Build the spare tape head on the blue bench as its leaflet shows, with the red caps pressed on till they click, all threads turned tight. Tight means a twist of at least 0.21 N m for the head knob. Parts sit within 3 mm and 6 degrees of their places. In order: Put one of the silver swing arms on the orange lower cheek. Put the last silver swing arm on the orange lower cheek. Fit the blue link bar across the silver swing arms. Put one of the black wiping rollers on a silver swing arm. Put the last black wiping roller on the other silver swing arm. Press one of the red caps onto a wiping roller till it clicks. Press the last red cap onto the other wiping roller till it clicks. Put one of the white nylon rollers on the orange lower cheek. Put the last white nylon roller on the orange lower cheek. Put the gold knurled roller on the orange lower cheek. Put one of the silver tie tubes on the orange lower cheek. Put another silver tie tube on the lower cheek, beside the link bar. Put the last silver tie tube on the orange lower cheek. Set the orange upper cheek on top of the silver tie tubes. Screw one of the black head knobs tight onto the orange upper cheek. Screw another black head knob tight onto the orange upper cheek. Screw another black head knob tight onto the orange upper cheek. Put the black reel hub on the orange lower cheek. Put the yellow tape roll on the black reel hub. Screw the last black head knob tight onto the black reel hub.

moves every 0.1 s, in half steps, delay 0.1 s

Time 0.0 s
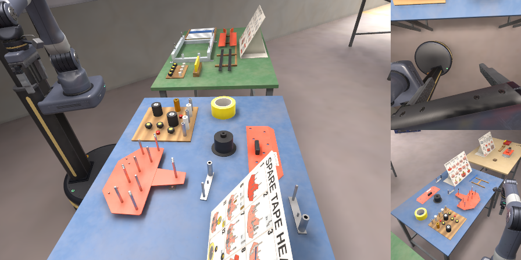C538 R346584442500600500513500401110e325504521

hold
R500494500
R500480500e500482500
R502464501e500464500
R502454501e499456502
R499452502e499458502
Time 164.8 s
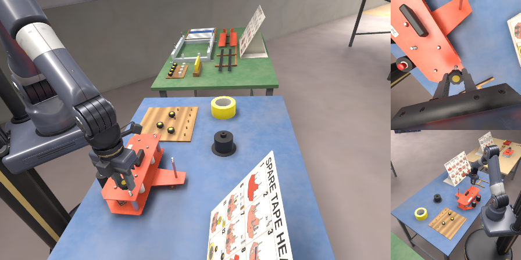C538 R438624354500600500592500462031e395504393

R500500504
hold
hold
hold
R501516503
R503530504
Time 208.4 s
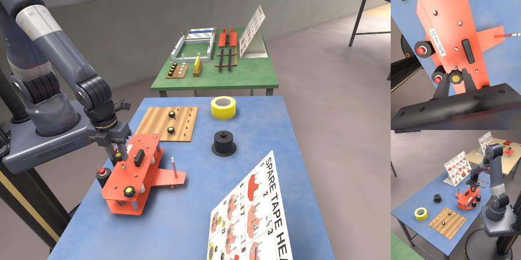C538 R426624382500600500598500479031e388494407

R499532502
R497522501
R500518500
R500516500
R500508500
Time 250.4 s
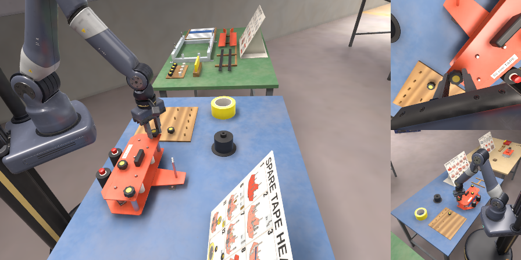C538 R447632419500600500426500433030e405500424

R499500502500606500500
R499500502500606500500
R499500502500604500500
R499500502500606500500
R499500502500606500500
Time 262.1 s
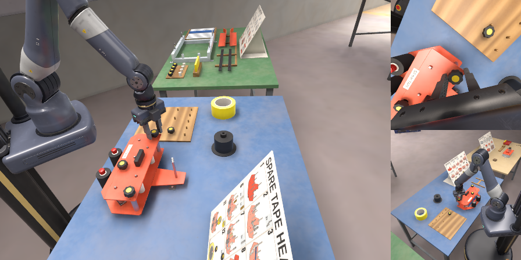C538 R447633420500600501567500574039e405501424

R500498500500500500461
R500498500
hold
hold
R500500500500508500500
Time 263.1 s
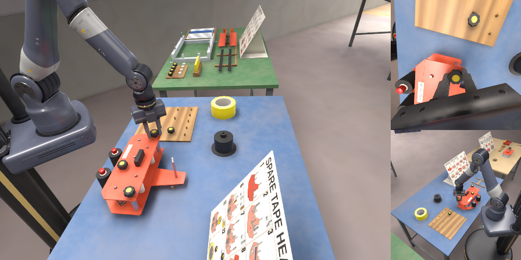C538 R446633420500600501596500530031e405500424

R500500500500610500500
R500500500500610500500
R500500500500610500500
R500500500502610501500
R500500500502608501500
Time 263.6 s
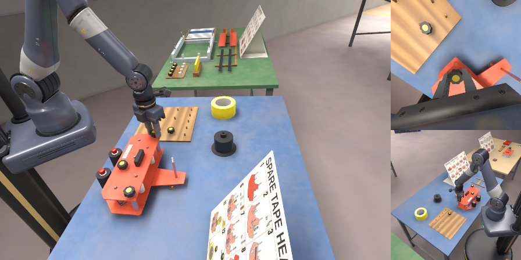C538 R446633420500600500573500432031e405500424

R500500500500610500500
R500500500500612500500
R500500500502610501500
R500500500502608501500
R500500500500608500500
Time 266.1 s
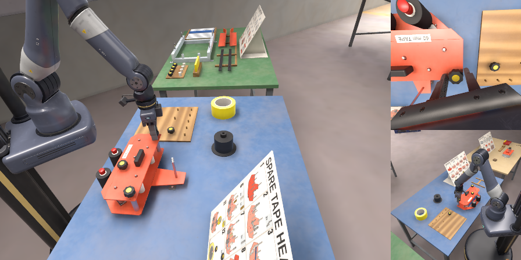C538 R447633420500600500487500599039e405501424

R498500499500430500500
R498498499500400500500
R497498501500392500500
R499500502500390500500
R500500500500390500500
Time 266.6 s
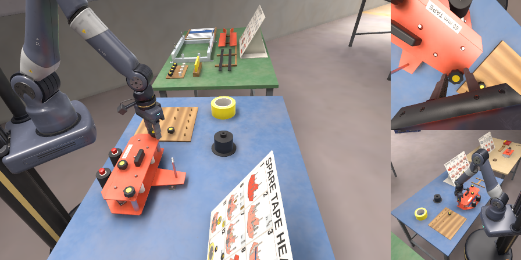C538 R446633420500600500422500563039e405501424

R500498500500392500500
R498498499500390500500
R498500499500390500500
R498500499500390500500
R500500500500390500500
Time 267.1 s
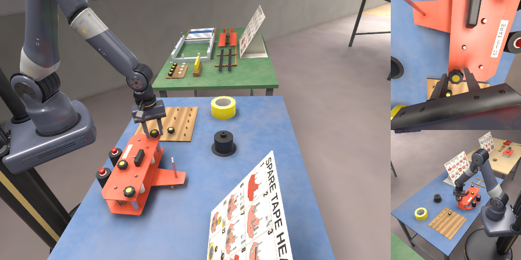C538 R446633420500600500407500464039e405501424

R500500500500392500500
R500500500500390500500
R498498499500390500500
R498498499500392500500
R500500500500390500500
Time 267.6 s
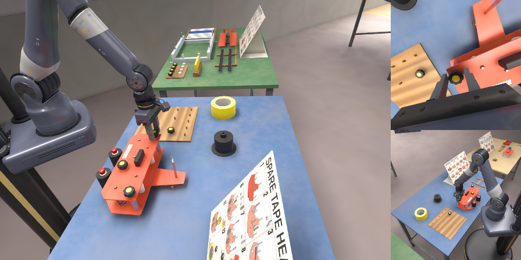C538 R446633420500600500484500401039e405501424

R500500500500388500500
R500498500500390500500
R498498499500390500500
R498500499500392500500
R497500501500390500500
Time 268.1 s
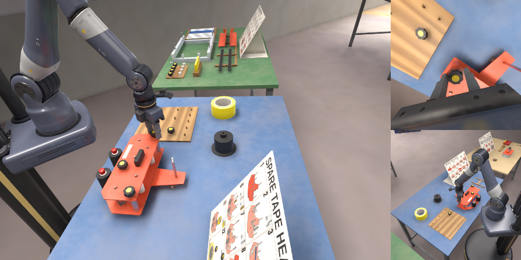C538 R447633420500600501578500437039e405501424

R499500502500392500500
R500500500500392500500
R500498500500390500500
R498498499501390498500
R498500499501390498500
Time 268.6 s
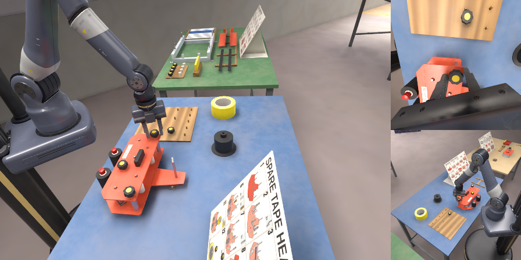C538 R447633420499600501593500535039e405501424

R500500500498416499500
R500500500498460499500
hold
R498498499
R500498500500500500460
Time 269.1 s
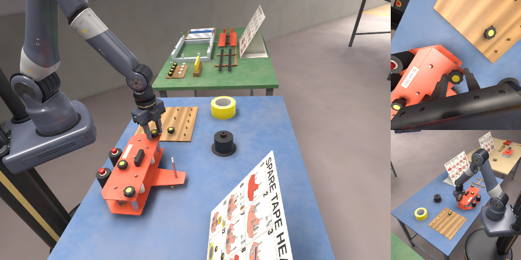C538 R447633420500600500566500575039e405501424

hold
hold
hold
hold
hold
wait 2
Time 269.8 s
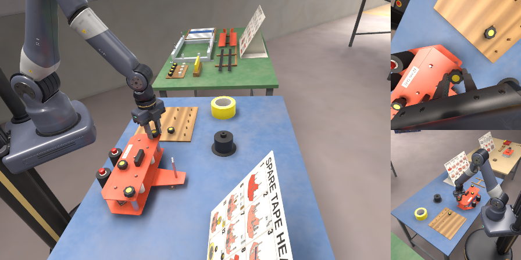C538 R447633420500600500566500575031e405501424

R499500502500526500500
R499500502500570500500
R499500502500600500500
R500500500500608500500
R500500500500612500500
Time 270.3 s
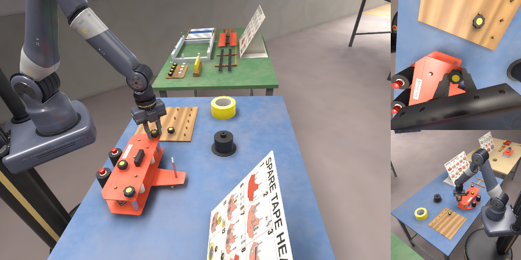C538 R447633420500600500592500540031e405501424

R500500500500610500500
R499500502500608500500
R500500500500610500500
R500500500500608500500
R500500500501610498500
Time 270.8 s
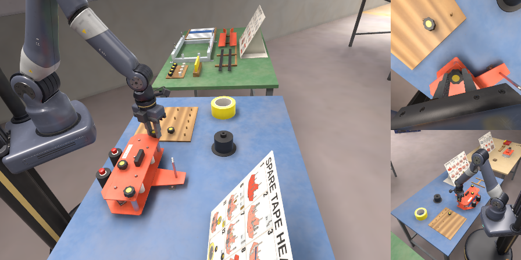C538 R446633420500600500580500440031e405501424

R500500500501610498500
R500500500500612500500
R500500500500610500500
R500500500500608500500
R500500500500610500500
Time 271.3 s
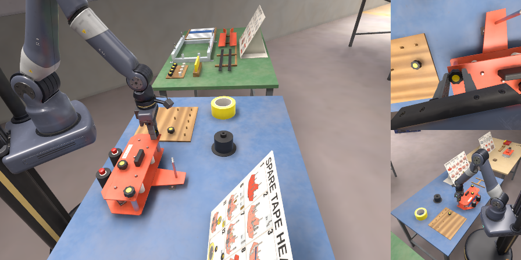C538 R446633420500600500488500401031e405501424

R500500500500610500500
R500500500500610500500
R500500500500610500500
R500500500500608500500
R500500500500608500500
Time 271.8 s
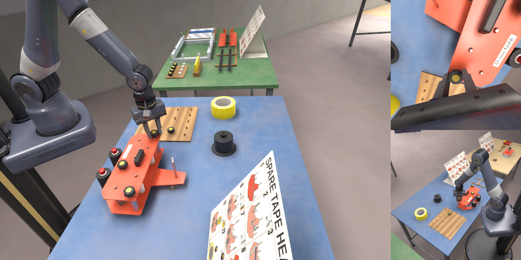C538 R446633420500600500408500461031e405501424

R500500500500610500500
R500500500500612500500
R498500499500610500500
R498500499500608500500
R498500499500610500500
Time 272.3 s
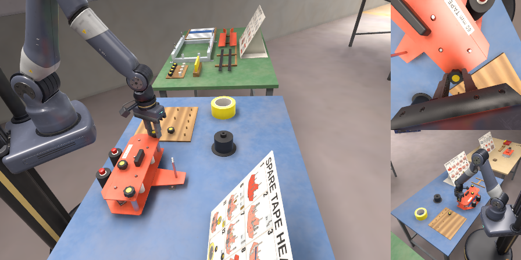C538 R447633420500600500420500560031e405501424

R498500499500610500500
R498500499500582500500
R498500499500540500500
R498500499500512500500
hold
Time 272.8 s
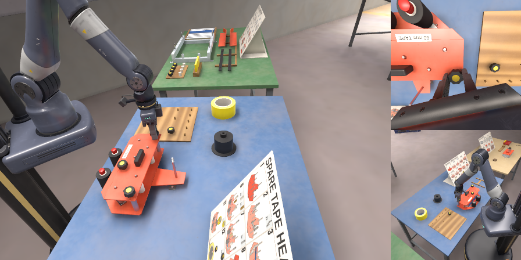C538 R447633420500600500486500599031e405501424

hold
R498500499500500500510
R498500499500500500508
hold
hold
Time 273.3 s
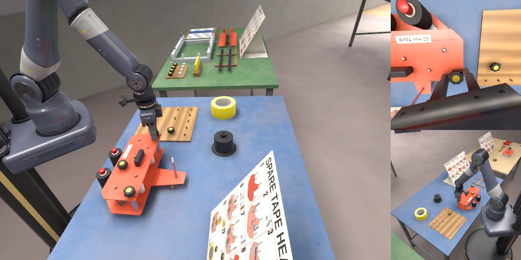C538 R446633420500600500487500599039e405501424

R500498500500476500500
R500498500500434500500
R500500500500408500500
R500500500500398500500
R499498502500398500500
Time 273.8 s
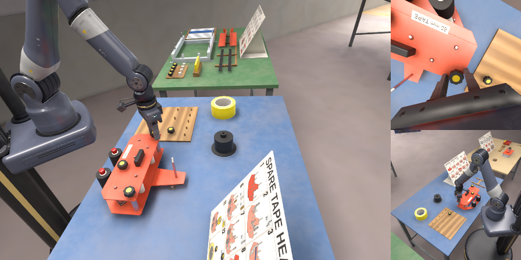C538 R446633420500600500440500580039e405501424

R499498502500398500500
R498500499500396500500
R498500499500398500500
R498500499500398500500
R500498500500398500500
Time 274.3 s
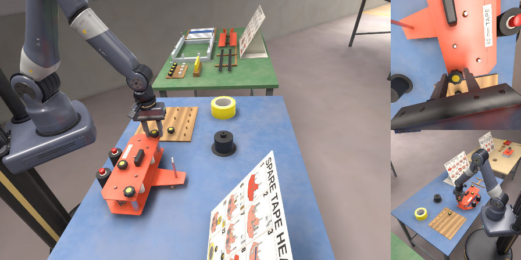C538 R446633420500600500400500495039e405501424

R500500500500396500500
R500500500500396500500
R498500499500398500500
R498498499500400500500
R498498499500400500500
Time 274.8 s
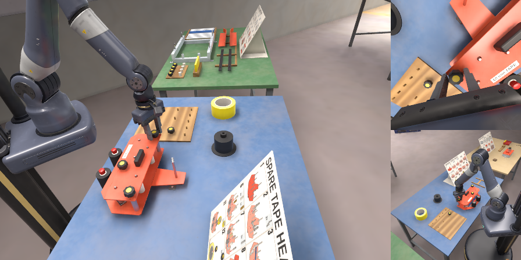C538 R447633420500600500448500415039e405501424

R500500500500396500500
R500500500500398500500
R499500502500398500500
R497498501500396500500
R498498499500398500500
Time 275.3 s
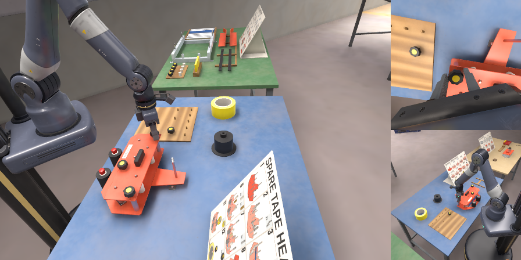C538 R447633420500600501541501409039e405501424

R500500500500396500500
R500500500498396499500
R500500500498398499500
R498498499500398500500
R498498499500396500500
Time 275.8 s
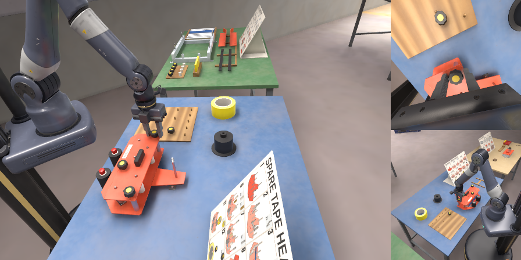C538 R447633420500600500599500484039e405501424

R500500500500398500500
R500500500500422500500
R500500500500462500500
hold
hold
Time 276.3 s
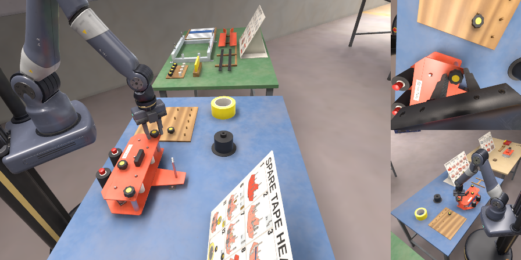C538 R447633420500600500588500547039e406501424

R498498499500502500461
hold
hold
hold
R500500500500522500500
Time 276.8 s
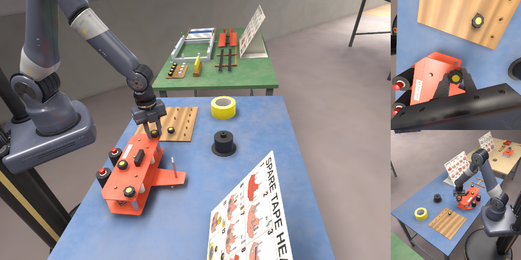C538 R446633420499600500588500547030e405501424

R500500500500564500500
R500500500500594500500
R500500500500602500500
R500500500500602500500
R500500500500602500500
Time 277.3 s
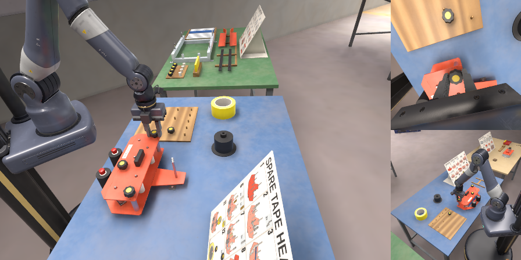C538 R446633420499600501598501478030e406501424

R500500500500602500500
R500500500500602500500
R500500500500602500500
R500500500500602500500
R500500500500602500500
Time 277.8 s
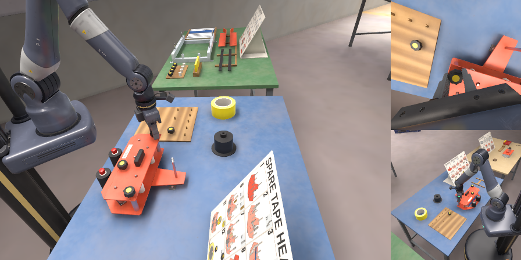C538 R446633420500600501537501407030e405501424

R500500500500602500500
R500500500500604500500
R500500500499602502500
R500500500499600502500
R500500500500602500500
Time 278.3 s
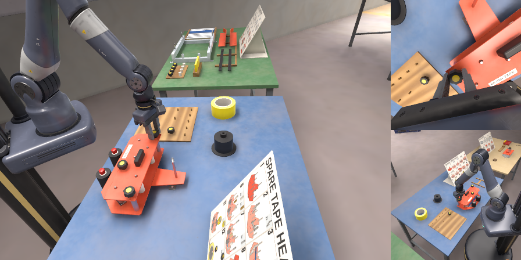C538 R446633420500600501445501417030e405501424

R500500500500604500500
R500500500500602500500
R500500500500602500500
R500500500500602500500
R500500500500604500500
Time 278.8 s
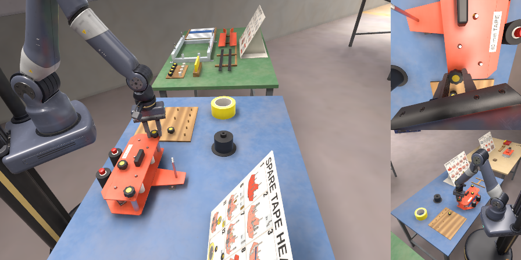C538 R446634420500600500400500499030e405501424

R500500500502602501500
R500500500502594501500
R500500500500580500500
R500500500500562500500
R500500500502542501500
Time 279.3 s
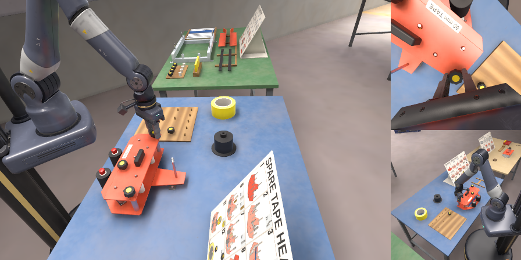C538 R446634420500600500433500574030e406501424

R500500500500528500500
hold
hold
hold
R500500500501504498510
hold
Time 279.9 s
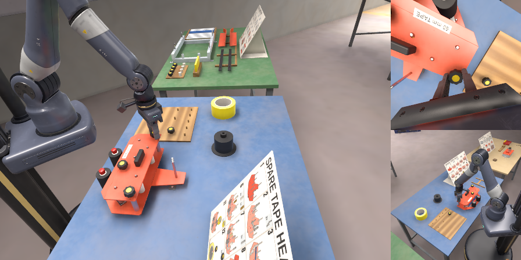C538 R446634420500600500444500583030e406501424

hold
hold
R498482499
R500450500
R524440502500492500500
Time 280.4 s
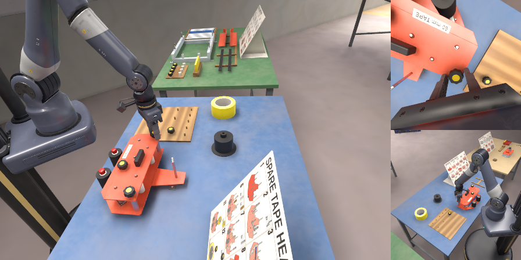C538 R447632420500600500446500584040e404500424

R565456505500482500500
R594482507499474502540
R604502508499472502540
R605514506500472500540
R607520507501470498536
